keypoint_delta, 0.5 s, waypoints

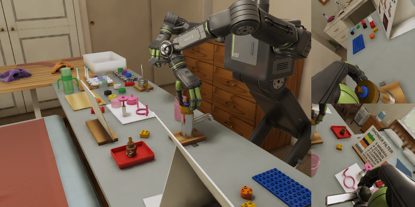R 13 324 1319, -1 100 0, -66 -1 -75, 30, tips 15 23 124, 24 68 125, 7 68 125, -10 43 56, -22 42 50. L 102 400 972, 1 100 0, -62 1 78, 46, tips 15 -16 124, 24 -77 125, 7 -77 125, -10 -43 56, -22 -42 51. Base. Camera 546, -1 37 93, 100 4 0

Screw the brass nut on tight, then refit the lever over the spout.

R500500500490499489510500511t502527491i497487497m499486494r500500500l501499501 L500506500510499488490499510t504468492i498517496m500516495r500500500l501501501 B500500500
